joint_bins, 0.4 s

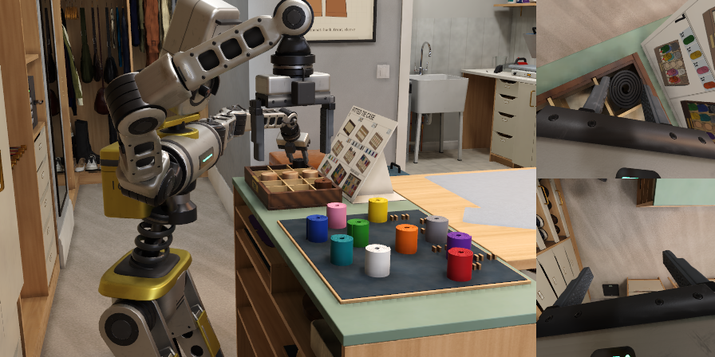R joints 162 51 -138 72 -57 116 -115, 378 -413 391, 0 0 -100, 81 59 0, 110. L joints 82 95 -92 37 -94 53 23, 204 889 82, 13 54 -83, 97 -23 0, 49. Torso joints 425. Base. Camera 532 -1431 602, -18 95 -24, 98 19 -1

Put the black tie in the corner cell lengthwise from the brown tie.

128 128 128 128 128 128 128 255 126 128 123 129 133 124 129 155 128 128 128 128
